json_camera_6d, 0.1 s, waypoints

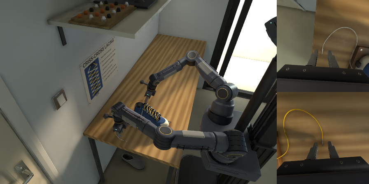R 69 59 1497, -23 68 69, 35 -61 71, 30. L -114 268 1177, 0 76 65, 30 -62 73, 30. Base. Camera 1047, 0 -76 -65
{"right": {"position": [0.069, 0.059, 1.497], "rotation": [-0.907, -0.409, 0.097, 0.351, -0.607, 0.713], "gripper": 0.030}, "left": {"position": [-0.114, 0.268, 1.177], "rotation": [-0.954, -0.196, 0.227, 0.300, -0.617, 0.728], "gripper": 0.030}, "base": [0.000, 0.000, 0.000]}

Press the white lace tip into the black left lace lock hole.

{"right": {"position": [0.068, 0.048, 1.488], "rotation": [-0.908, -0.407, 0.103, 0.351, -0.601, 0.718], "gripper": 0.030}, "left": {"position": [-0.109, 0.284, 1.190], "rotation": [-0.954, -0.196, 0.227, 0.300, -0.617, 0.728], "gripper": 0.024}, "base": [0.000, 0.000, -0.001]}
